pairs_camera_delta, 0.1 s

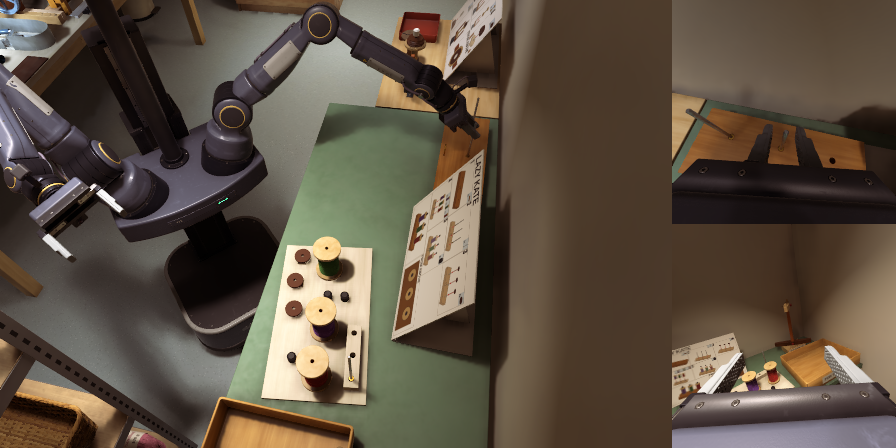R -456 16 878, 78 52 -35, -62 70 -36, 110. L 402 -272 1343, 72 46 52, -10 81 -58, 31. Camera 1089, -6 -59 -81

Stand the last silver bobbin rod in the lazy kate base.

L: position x=-8 y=-4 z=-5 rotation rx=-0.1 ry=+0.0 rz=+0.0
